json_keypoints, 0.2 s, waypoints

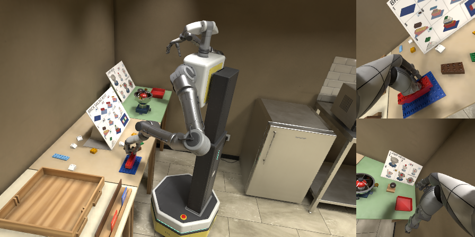R 505 -457 472, 0 0 -100, 100 0 0, 104, tips 9 -10 133, 25 112 135, 7 113 135, -11 113 131. L 236 413 69, 0 0 -100, -92 -39 0, 10, tips 17 -41 134, 28 -68 138, 7 -66 138, -11 -44 71. Base. Camera -468 1309 951, 38 -79 -48, -87 -49 11
{"right": {"points": [505.2, -457.1, 592.0, 443.1, -456.9, 472.1, 566.8, -456.9, 471.9], "thumb": [8.8, -10.0, 133.1], "index": [24.9, 112.2, 134.9], "middle": [6.5, 112.7, 135.3], "ring": [-11.4, 113.1, 131.3]}, "left": {"points": [236.1, 412.4, 189.0, 222.3, 407.1, 68.9, 250.0, 418.7, 69.0], "thumb": [17.0, -40.9, 134.1], "index": [28.1, -68.3, 137.8], "middle": [7.2, -65.9, 137.7], "ring": [-10.7, -43.8, 71.3]}, "base": [0.0, 0.0, 0.000]}

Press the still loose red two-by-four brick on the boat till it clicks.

{"right": {"points": [505.2, -456.6, 591.8, 443.2, -456.5, 471.9, 566.9, -456.6, 471.8]}, "left": {"points": [236.5, 412.7, 208.5, 223.2, 407.6, 88.5, 249.3, 418.6, 88.5], "thumb": [17.2, -39.1, 134.9], "index": [26.1, -62.3, 135.8], "middle": [7.2, -62.9, 135.7], "ring": [-10.7, -43.8, 71.4]}, "base": [0.1, 0.2, 0.000]}
